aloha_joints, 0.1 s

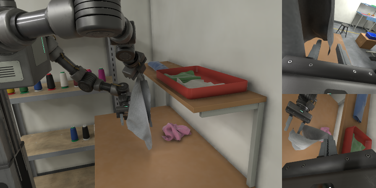R joints 97 40 -105 118 -33 -14 34, 552 -81 393, 39 62 -68, 64 36 68, 2. L joints 34 12 -43 60 -65 19 6, 477 -47 166, -10 -97 -21, -99 10 1, 43. Torso joints 944. Base. Camera 358 -959 592, 20 93 -30, 97 -23 -7
[0.593, 0.203, -0.748, 1.051, -1.129, 0.333, 0.098, 0.39, 1.689, 0.691, -1.834, 2.053, -0.572, -0.248, 0.589, 0.02, 0.944, 0.000, 0.000, 0.000]

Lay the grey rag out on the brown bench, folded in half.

[0.596, 0.204, -0.748, 1.047, -1.133, 0.335, 0.104, 0.19, 1.690, 0.691, -1.834, 2.053, -0.573, -0.248, 0.589, 0.00, 0.944, 0.000, 0.000, 0.000]
